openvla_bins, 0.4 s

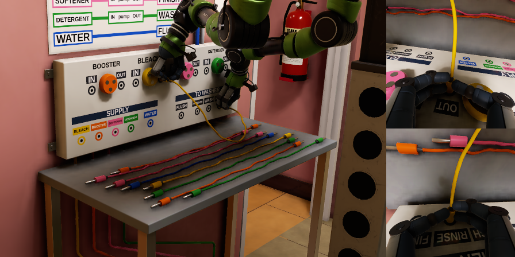R 112 -72 1851, -34 87 34, -52 12 -84, 4, tips 0 -10 127, 12 11 130, -12 11 132. L -82 -145 1599, -19 83 53, -67 29 -69, 4, tips 0 10 125, 12 -9 130, -12 -12 131. Base. Camera 530, 4 -96 -29

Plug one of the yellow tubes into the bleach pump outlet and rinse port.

127 128 128 128 128 128 0 128 128 128 128 128 128 128 128 128 128 129 128 128 128 128 0 128 128 128 128 128 128 128 128 128 128 128 128
